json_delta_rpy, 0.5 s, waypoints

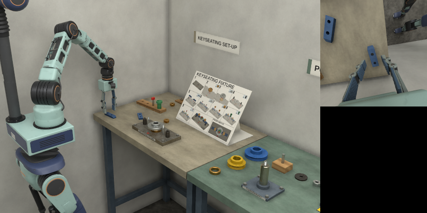R 505 269 49, 0 0 -100, -99 -10 0, 56. Base. Camera -615 -1649 988, 57 73 -39, 79 -62 -1

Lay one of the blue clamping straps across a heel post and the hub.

{"arm": {"position": {"x": 0.2, "y": -0.7, "z": -24.8}, "rotation": {"roll": 0.1, "pitch": -0.1, "yaw": 0.6}, "grip": 0.27}, "base": {"forward": 0.0, "left": -0.1, "turn_left": 0.0}}
